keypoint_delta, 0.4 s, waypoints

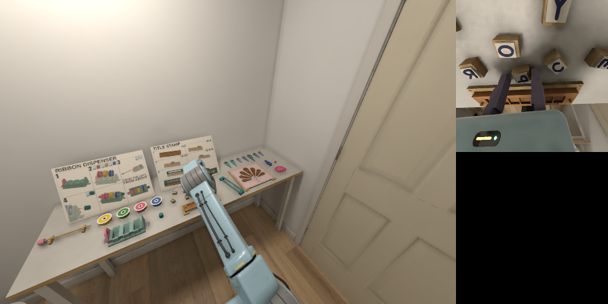R -176 708 708, 1 100 -1, 80 0 60, 37. Camera 730, 0 50 86, 100 0 0

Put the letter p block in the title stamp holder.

R498501499512501509489501491
